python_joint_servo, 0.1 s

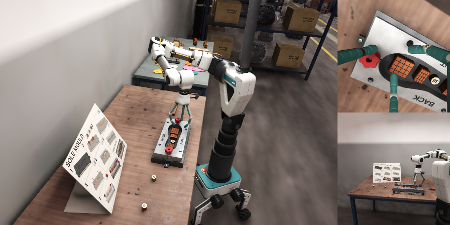R joints 110 31 -101 123 -81 81 -144, 349 -25 86, 0 0 -100, 57 82 0, 62, tips 0 -40 200, 31 18 200, -31 18 199. Torso joints 282. Base. Camera 876 993 900, -34 -77 -55, -93 36 7
arm.servo_j([1.921, 0.540, -1.760, 2.155, -1.420, 1.410, -2.521])
arm.gripper.move(0.062)
arm.move_thumb(0.000, -0.040, 0.200)
arm.move_index(0.031, 0.018, 0.200)
arm.move_middle(-0.031, 0.018, 0.199)
torso.move(0.282)
base.move(0.000, 0.000, 0.000)

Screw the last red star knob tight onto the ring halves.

arm.servo_j([1.938, 0.561, -1.738, 2.163, -1.392, 1.431, -2.546])
arm.gripper.move(0.057)
arm.move_thumb(0.000, -0.031, 0.199)
arm.move_index(0.032, 0.018, 0.200)
